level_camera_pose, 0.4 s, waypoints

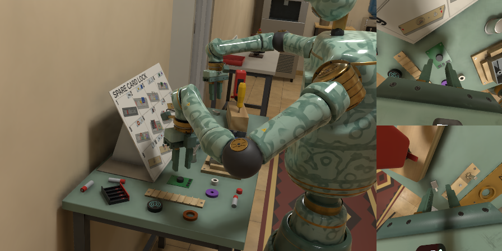R 162 524 1658, 9 99 -11, -78 0 -62, 32. L 24 556 1051, 0 100 0, 86 0 51, 32. Base. Camera 613, 3 37 93, 100 -8 0
R541631664509599489422500438032 L506639513500600500586500551032 B500500500

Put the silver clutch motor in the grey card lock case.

R544639668510599489423500436032
